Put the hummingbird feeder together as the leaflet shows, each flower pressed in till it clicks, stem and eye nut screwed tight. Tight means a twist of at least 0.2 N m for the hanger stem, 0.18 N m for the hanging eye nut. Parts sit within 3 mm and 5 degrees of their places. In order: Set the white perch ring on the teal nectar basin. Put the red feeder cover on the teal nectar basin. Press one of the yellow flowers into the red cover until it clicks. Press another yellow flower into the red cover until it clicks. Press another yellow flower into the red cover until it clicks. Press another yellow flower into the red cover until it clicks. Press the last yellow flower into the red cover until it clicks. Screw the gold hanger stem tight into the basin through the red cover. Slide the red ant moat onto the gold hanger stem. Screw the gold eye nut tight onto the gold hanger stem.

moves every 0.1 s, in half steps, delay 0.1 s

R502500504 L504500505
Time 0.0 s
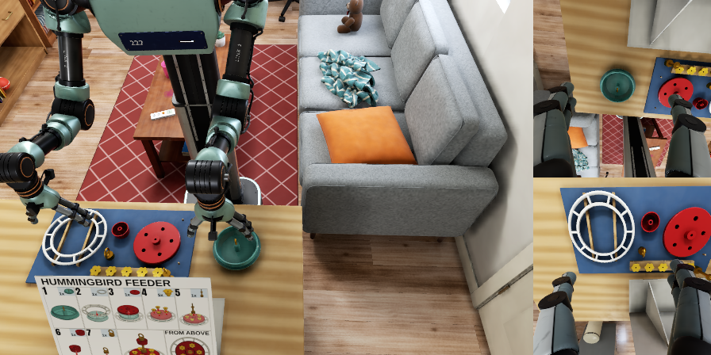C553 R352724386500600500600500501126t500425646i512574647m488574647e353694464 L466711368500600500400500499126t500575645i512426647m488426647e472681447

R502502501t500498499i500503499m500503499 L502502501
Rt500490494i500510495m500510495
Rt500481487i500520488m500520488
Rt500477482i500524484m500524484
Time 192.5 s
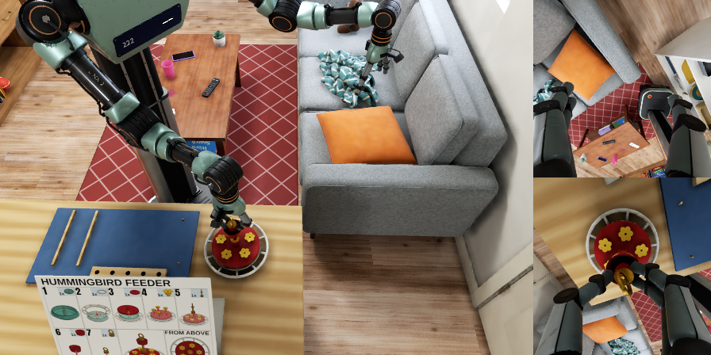C553 R470736388499600501404499527024t500479645i512520646m488521646e407685440 L581710511500600500434500425126t500575645i512426647m488426647e509667547

R500498507500388497500
R498500506500390500500
R498500506500390500500
R497500508500388500500t500499500
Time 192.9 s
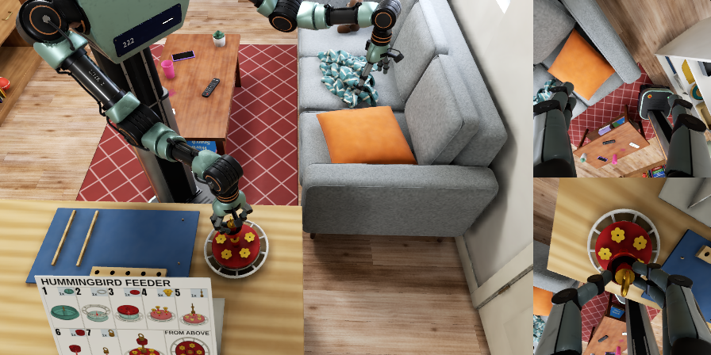C553 R470735388500600500416500446027t500478645i512522646m488522646e407686441 L581710511500600500434500425126t500575645i512426647m488426647e509667547

R497500508500390500500
R497500508500390500500
R496500505500388500500t500499500i500501500
R496500505500388500500
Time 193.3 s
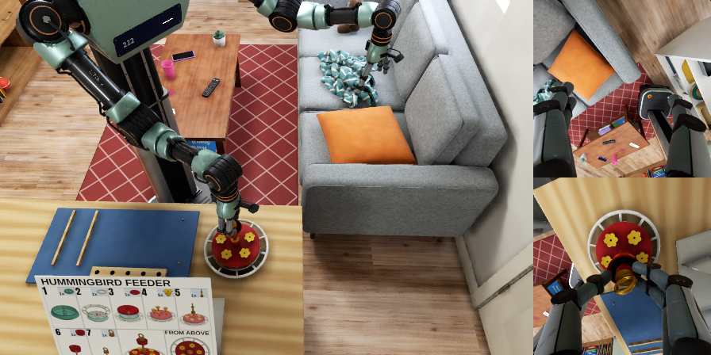C553 R470735389500600500482500402028t500477645i512522646m488522646e407686441 L581710511500600500433500425126t500575645i512426647m488426647e509667547

R496498505500390500500
R496498505500388500500
R498500503500388500500m500501500
R498500503500390500500
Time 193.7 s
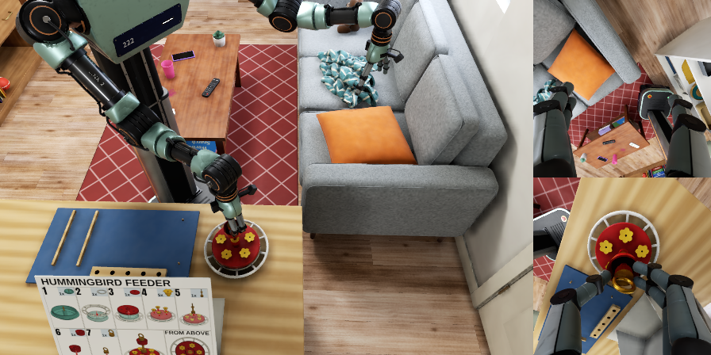C553 R469735388499600500561501420029t500476645i512523646m488522646e407686441 L581710511500600500433500425126t500575645i512426647m488426647e509667547

R498500503500388500500
R498500503500390500500
R498500503500388500500
R499500504500388500500
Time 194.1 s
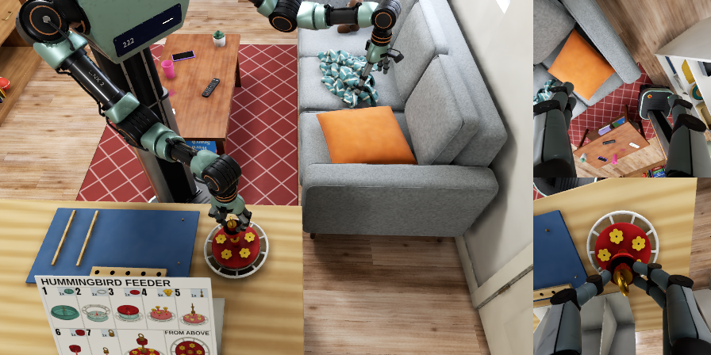C553 R469735388499600500600501491030t500476645i512523646m488523646e407686441 L581710511500600500433500425126t500575645i512426647m488426647e509667547

R500500503500388500500
R500500503500388500500
R500498503500396500500
R499500504500434500500
